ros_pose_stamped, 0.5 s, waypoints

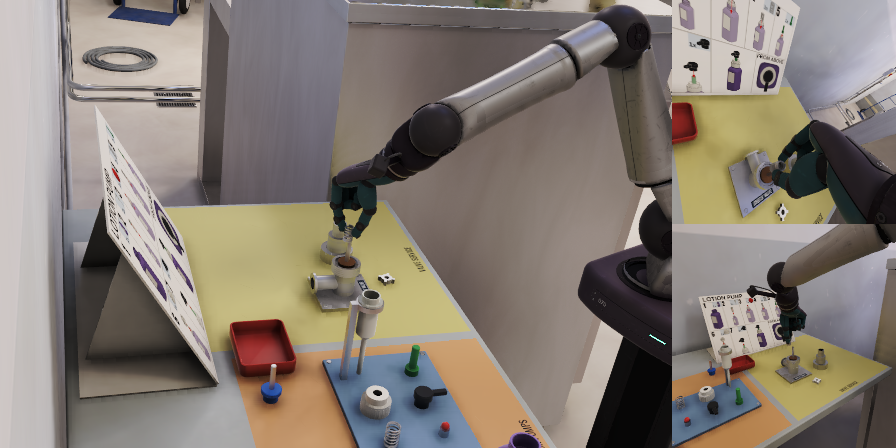R 546 -279 143, 0 0 -100, 32 -95 0, 4, tips 15 32 124, 16 59 125, 6 44 64, -10 41 57, -21 41 51. Base. Camera 1341 668 821, -55 -68 -48, -81 57 11
pose: {position: {x: 0.5464, y: -0.2793, z: 0.1426}, orientation: {x: 0.987, y: 0.160, z: 0.002, w: 0.002}}
gripper: {position: 0.0040}
thumb: {thumb_x: 0.0153, thumb_y: 0.0323, thumb_z: 0.1242}
index: {index_x: 0.0158, index_y: 0.0587, index_z: 0.1250}
middle: {middle_x: 0.0064, middle_y: 0.0440, middle_z: 0.0637}
ring: {ring_x: -0.0096, ring_y: 0.0411, ring_z: 0.0570}
little: {little_x: -0.0215, little_y: 0.0407, little_z: 0.0515}
base: {forward: 0.0000, left: 0.0000, turn_left: 0.000}

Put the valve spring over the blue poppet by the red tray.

pose: {position: {x: 0.6597, y: -0.2033, z: 0.1368}, orientation: {x: 0.970, y: 0.243, z: -0.001, w: 0.000}}
gripper: {position: 0.0000}
thumb: {thumb_x: 0.0160, thumb_y: 0.0394, thumb_z: 0.1226}
index: {index_x: 0.0168, index_y: 0.0514, index_z: 0.1232}
middle: {middle_x: 0.0064, middle_y: 0.0448, middle_z: 0.0623}
ring: {ring_x: -0.0101, ring_y: 0.0435, ring_z: 0.0556}
little: {little_x: -0.0214, little_y: 0.0414, little_z: 0.0509}
base: {forward: 0.0000, left: -0.0001, turn_left: 0.000}
